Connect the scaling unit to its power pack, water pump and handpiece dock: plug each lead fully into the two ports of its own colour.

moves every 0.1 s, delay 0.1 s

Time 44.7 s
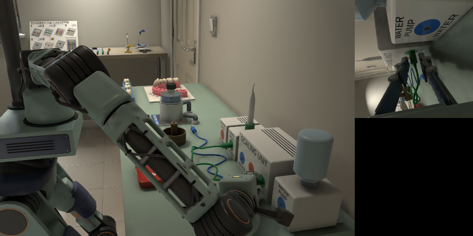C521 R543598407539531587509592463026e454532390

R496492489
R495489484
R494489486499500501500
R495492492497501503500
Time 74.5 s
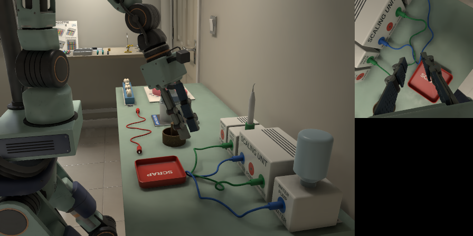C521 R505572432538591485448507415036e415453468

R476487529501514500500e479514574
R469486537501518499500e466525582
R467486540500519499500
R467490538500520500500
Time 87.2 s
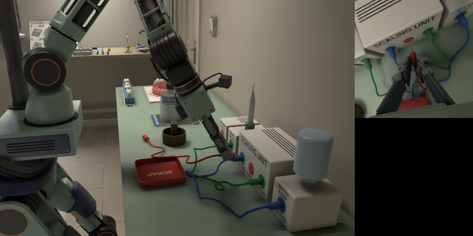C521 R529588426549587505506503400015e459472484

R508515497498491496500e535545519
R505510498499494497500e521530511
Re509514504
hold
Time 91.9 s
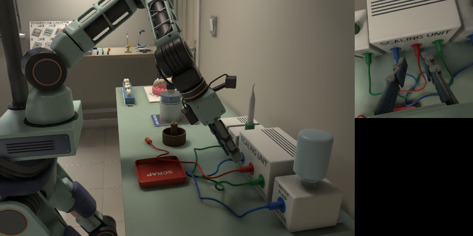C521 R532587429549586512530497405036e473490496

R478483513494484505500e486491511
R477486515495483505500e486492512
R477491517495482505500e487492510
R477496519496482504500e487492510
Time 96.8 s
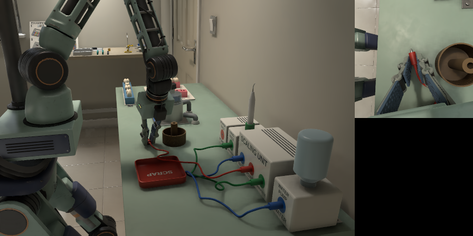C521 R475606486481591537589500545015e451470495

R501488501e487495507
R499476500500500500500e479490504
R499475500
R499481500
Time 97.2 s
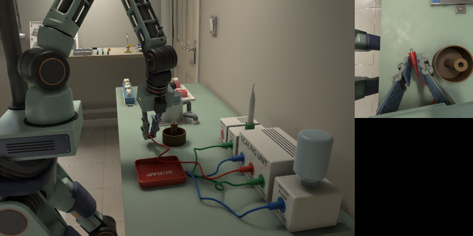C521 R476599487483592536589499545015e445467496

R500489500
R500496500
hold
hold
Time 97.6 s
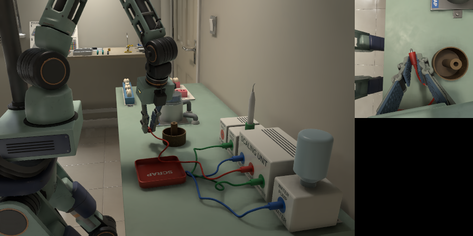C521 R476595487482591536589500545015e440464494

R502498499500502500500
R506496498499504500500
R511493496497508500500
R515490494496512500500
R520486491496515500500
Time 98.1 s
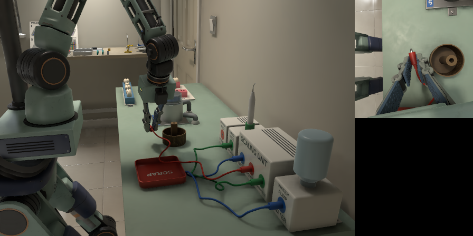C521 R478593486484592535592501539015e439464494

R523484489496517500500
R524484490495518500500
R523486491496518500500
R521490493496519500500
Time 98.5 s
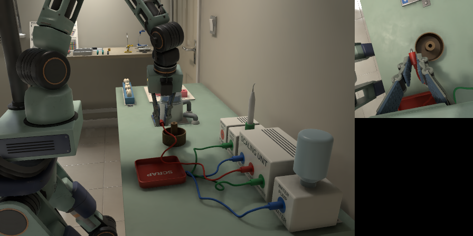C521 R488586481493594532599502515015e436463495

R518495495497519499500
R516500498497519499500
R514504500497519499500
R514507502498519498500
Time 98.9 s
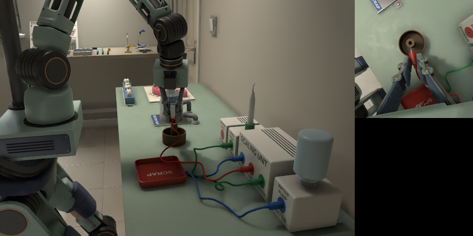C521 R495583479501596529599502490015e435464498

R513508501499519498500
R513507501499519498500
R513507501499519498500
R513507502500519498500
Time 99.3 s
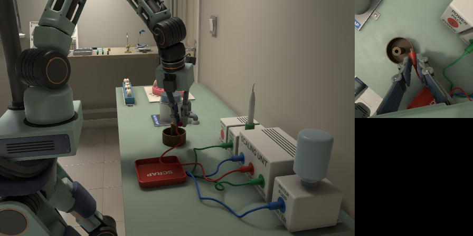C521 R501586480511596524592499461015e435466503

R513507501500518497500
R513507501501519497500
R512507502501519497500
R513508502502519497500
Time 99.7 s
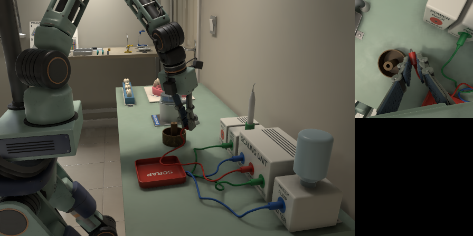C521 R508590480522596519575496434015e436469508

R513507501502518496500
R513507500503519496500
R513507502503518496500
R513507502503518496500
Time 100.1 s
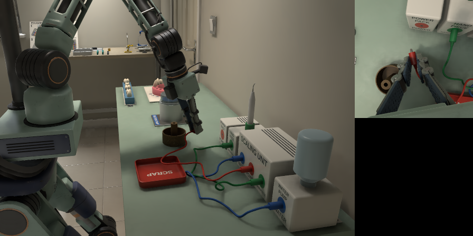C521 R513593481531594515553496415015e437472512

R512506501504518496500
R511506501504516496500
R509505501503513497500
R506503501502509498500
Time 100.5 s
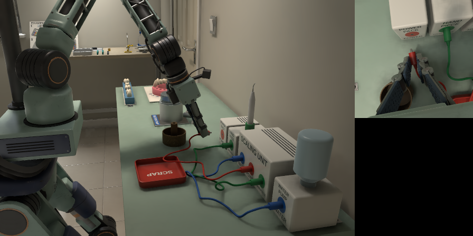C521 R519596482540591510529498404015e438475515

R504502501502505498500
R502501500501502499500
hold
hold
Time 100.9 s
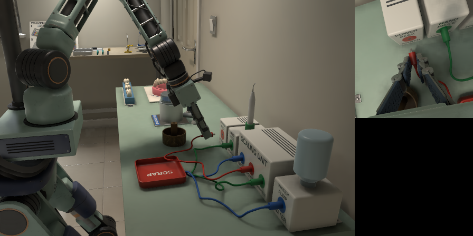C521 R521597482543590509520500402015e439476517

hold
R504501500
R508501501
R510501501
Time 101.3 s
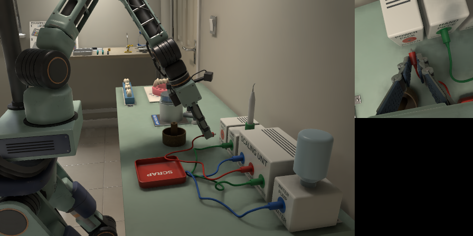C521 R521597482543590509520500402015e439476517

R509500501500501500500
R508500502
R507500502
R507499502
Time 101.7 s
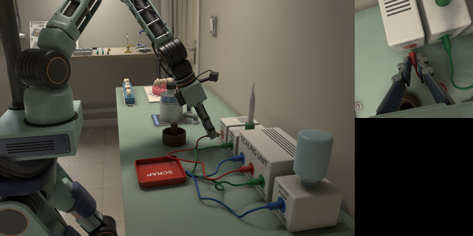C521 R526598483543590508519500402015e441478518

R507499501
R508498501500500499500
R510498502500500498500
R513497502500500497500
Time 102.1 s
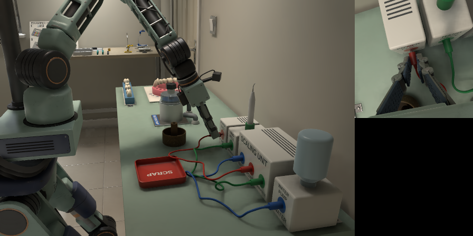C521 R527598483542590508519500402015e443479518

R515497503501500496500
R515497503
R517497503501500496500
R515497502
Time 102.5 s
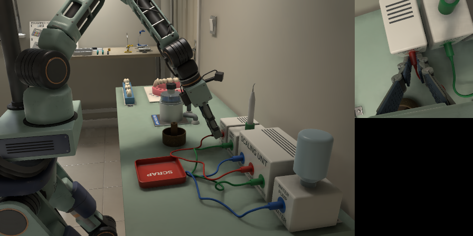C521 R529598483543590509520500402015e444480519

hold
R516497503
R515497502
R510497501e499497497
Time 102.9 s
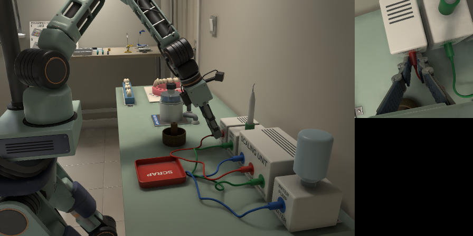C521 R529598483542590509520500402015e444481519

R505497500500501497500e497495497
R501498500500501498500
R498498499500500499500
R498499499
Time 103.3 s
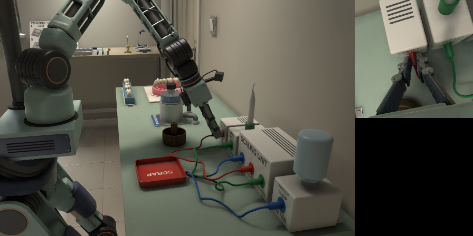C521 R529598483543590509520500402015e444480518

hold
hold
R498499499500500500521
hold
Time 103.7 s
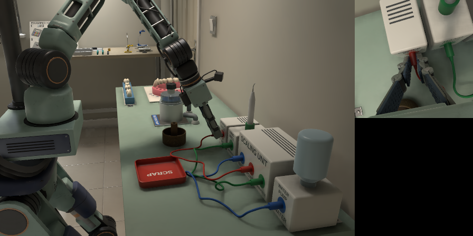C521 R529598483543590509520500402015e444479518

hold
hold
hold
hold
R498497500
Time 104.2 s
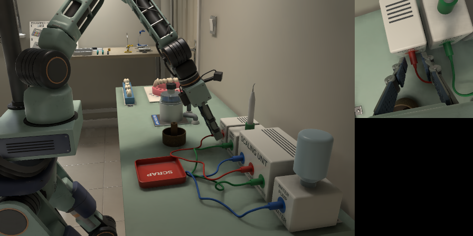C521 R529598483543590509520500402036e443479518

R495492499
R492486498
R491482498
R489478498500501500500
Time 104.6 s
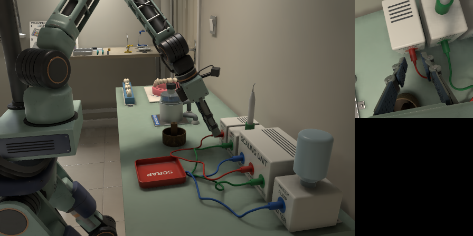C521 R526593483544590509520500402036e440476517

R487473497500502499500
R485468497500502498500
R484463497500502498500
R481464496501502498500
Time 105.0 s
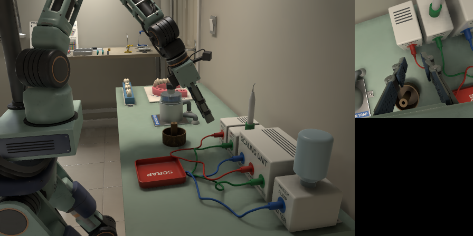C521 R520580481546589508517500402036e428469513

R477470495501502498500
R476477495500502498500e463501506
R479484497e470506511
R485491498500501499500e481505509
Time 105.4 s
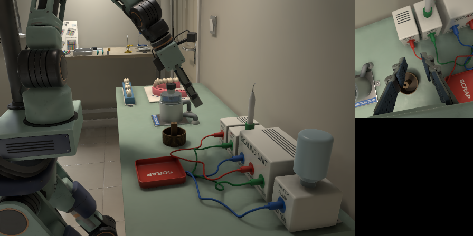C521 R510567480549587507515500401036e410465511

Re492503505
R499499499
hold
hold
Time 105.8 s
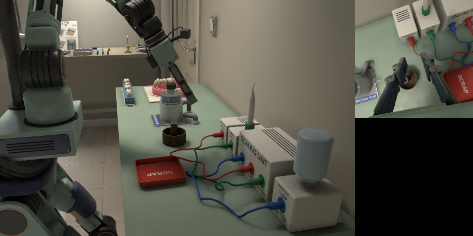C521 R508566479550586507514500401036e405466513

hold
hold
hold
hold
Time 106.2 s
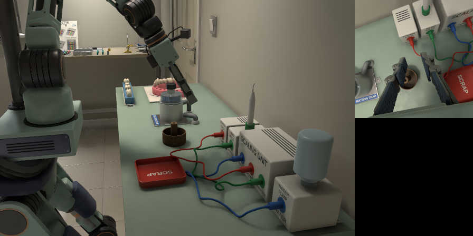C521 R508566479550586507514500401036e405467513

hold
hold
hold
hold
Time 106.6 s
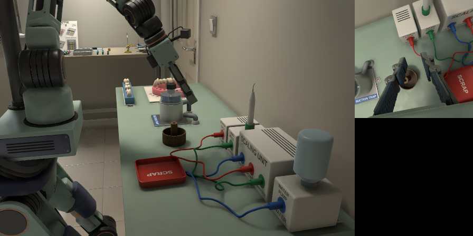C521 R508566479550586507514500401036e405467514

done
